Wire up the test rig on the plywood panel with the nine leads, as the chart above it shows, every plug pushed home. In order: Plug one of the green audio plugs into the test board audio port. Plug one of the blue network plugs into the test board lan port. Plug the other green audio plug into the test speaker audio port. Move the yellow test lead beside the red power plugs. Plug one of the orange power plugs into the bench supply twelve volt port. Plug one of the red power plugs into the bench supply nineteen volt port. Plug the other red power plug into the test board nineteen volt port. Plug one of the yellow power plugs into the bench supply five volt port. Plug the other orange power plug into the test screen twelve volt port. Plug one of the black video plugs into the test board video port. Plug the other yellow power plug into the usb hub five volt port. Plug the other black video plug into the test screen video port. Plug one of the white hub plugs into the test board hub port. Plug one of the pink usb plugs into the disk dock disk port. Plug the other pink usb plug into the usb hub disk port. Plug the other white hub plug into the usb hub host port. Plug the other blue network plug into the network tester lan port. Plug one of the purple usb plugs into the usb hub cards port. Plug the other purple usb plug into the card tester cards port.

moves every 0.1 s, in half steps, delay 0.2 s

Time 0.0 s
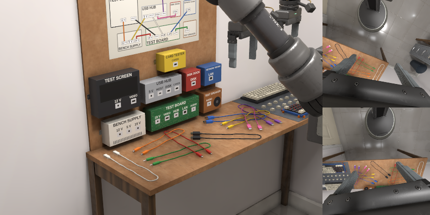C519 R605586652500600500437500422110e655518691 L557583591500600500437500422110e532516533

hold
B504500500
B515500500
B531500500
B545500500
B555500500
B560500500
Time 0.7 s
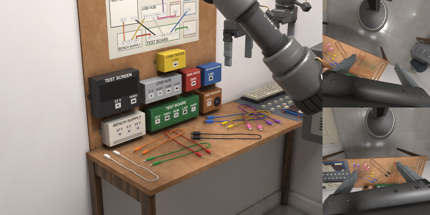C519 R595585660499600500437500422110e646518698 L547583599500600500437500422110e523516540

B560500500
B556500500
B547500500
B534500500
B519500500
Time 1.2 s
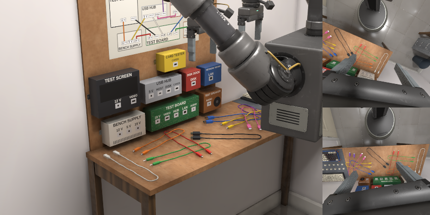C519 R572586678500600500437500422110e623518716 L523584618500600500437500422110e500516558

hold
hold
hold
hold
hold
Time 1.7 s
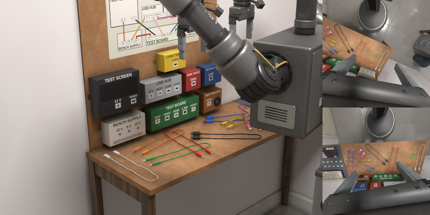C519 R571585679500600500437500422110e620518719 L522583619500600500437500422110e497516561

hold
hold
hold
hold
hold
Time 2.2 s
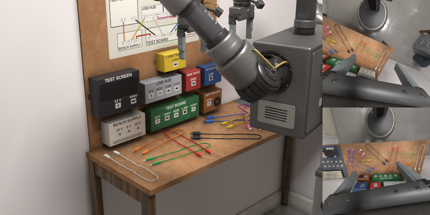C519 R570586680500600500437500422110e620518719 L522583619500600500437500422110e497516561

hold
R487514495498508498460e488500494
R472532486495520495460e473498488
R449556477492534492460e450500481
R432574471490546490500e433508478
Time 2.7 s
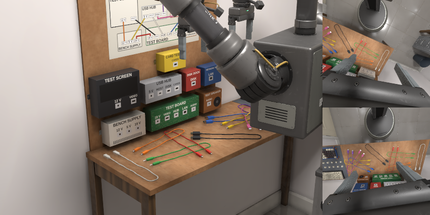C519 R567590678502600498431500428110e617518718 L522583620500600500437500422110e497516561

R416590464486554491500e413534487
R409596461484560491500
R409598461482560492460
R411598461480560494460e406600522
R411598461481560496460
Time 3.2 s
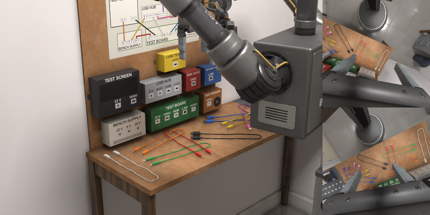C519 R547611669507598484406501466065e596528716 L521583620500600500438500422110e497516561

R409600459479562499462
R407600460480562501500
R407598460480562503500
R407596460481562506500
R409598459481562508500
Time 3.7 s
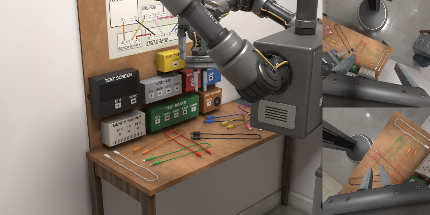C519 R527633661497595468401501512020e579554719 L521583620500600500437500422110e497516561

R407600460481562508500
R407598460482562510500
R407596462482562512500
R407596462485562514500
R414590466487556515500
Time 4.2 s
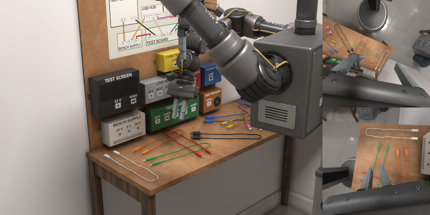C519 R502660650470587462423501563020e569580716 L521583620500600500437500422110e497516561

R427582470491550514500
R452568480494534512500
R473550488497520507500
R489528498
hold
